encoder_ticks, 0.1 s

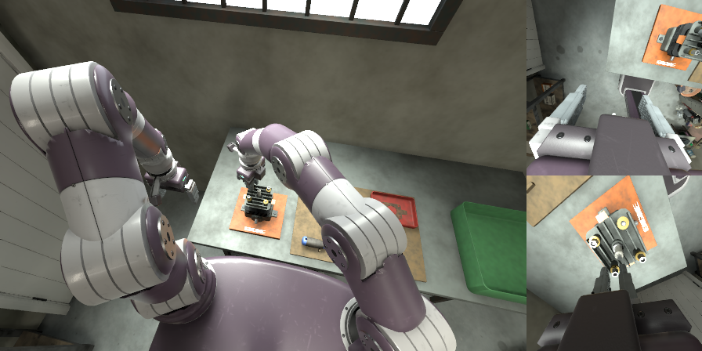R joints -41 57 21 57 0 45 152, 448 149 977, 0 0 -100, -93 36 0, 19. L joints 31 -1 43 112 0 27 -30, 300 333 1084, -1 0 -100, 0 -100 0, 94. Torso joints 859. Base. Camera 11 17 1722, 54 11 -84, 21 -98 0
1582,2698,2284,2698,2050,2558,3773,19,2398,2035,2540,3320,2046,2350,1702,94,859,0,0,2048

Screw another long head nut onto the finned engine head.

1581,2701,2282,2694,2050,2562,3446,24,2400,2035,2540,3320,2046,2350,1700,94,859,0,0,2048
